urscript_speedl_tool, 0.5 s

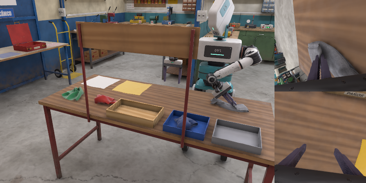R 265 570 1559, 0 100 0, -90 0 43, 102. L 693 689 1392, 69 71 -13, -70 70 12, 5. Base. Camera 1523, 0 39 92, 100 0 0

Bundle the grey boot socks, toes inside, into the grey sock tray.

speedl(in_tool([0.000, 0.000, 0.000, 0.00, 0.00, 0.00]), a=5) # right
rq_move(52) # right
speedl(in_tool([0.000, 0.009, 0.002, 0.01, 0.00, 0.00]), a=5) # left
rq_move(246) # left
set_base([0.000, 0.000, 0.000])
